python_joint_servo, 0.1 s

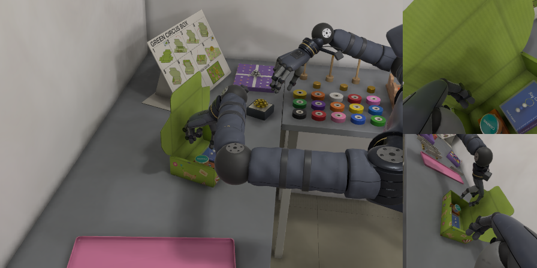R joints 47 71 -31 109 110 -64 -46, 502 -270 191, 27 19 -94, 31 91 27, 62, tips 15 8 124, 24 85 126, 7 86 126, -10 40 67, -21 39 60. L joints 87 24 -88 90 51 -76 71, 633 47 109, 3 0 -100, -100 0 -3, 51, tips 15 -14 124, 24 -80 126, 7 -80 125, -10 -42 59, -22 -41 55. Torso joints 573. Base. Camera -9 1173 962, 42 -73 -54, -87 -50 1
right.servo_j([0.815, 1.234, -0.536, 1.894, 1.922, -1.117, -0.800])
right.gripper.move(0.062)
right.move_thumb(0.015, 0.008, 0.124)
right.move_index(0.024, 0.085, 0.126)
right.move_middle(0.007, 0.086, 0.126)
right.move_ring(-0.010, 0.040, 0.067)
right.move_little(-0.021, 0.039, 0.060)
left.servo_j([1.523, 0.411, -1.540, 1.572, 0.895, -1.330, 1.238])
left.gripper.move(0.051)
left.move_thumb(0.015, -0.014, 0.124)
left.move_index(0.024, -0.080, 0.126)
left.move_middle(0.007, -0.080, 0.125)
left.move_ring(-0.010, -0.042, 0.059)
left.move_little(-0.022, -0.041, 0.055)
torso.move(0.573)
base.move(0.000, 0.000, 0.000)

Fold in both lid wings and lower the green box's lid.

right.servo_j([0.851, 1.160, -0.539, 1.837, 1.925, -1.151, -0.887])
right.gripper.move(0.063)
right.move_index(0.024, 0.086, 0.126)
right.move_middle(0.006, 0.085, 0.126)
right.move_ring(-0.009, 0.040, 0.067)
left.servo_j([1.561, 0.492, -1.542, 1.654, 0.906, -1.225, 1.099])
left.gripper.move(0.055)
left.move_thumb(0.015, -0.012, 0.124)
left.move_index(0.024, -0.081, 0.126)
left.move_middle(0.006, -0.082, 0.125)
left.move_ring(-0.010, -0.041, 0.064)
left.move_little(-0.021, -0.039, 0.059)
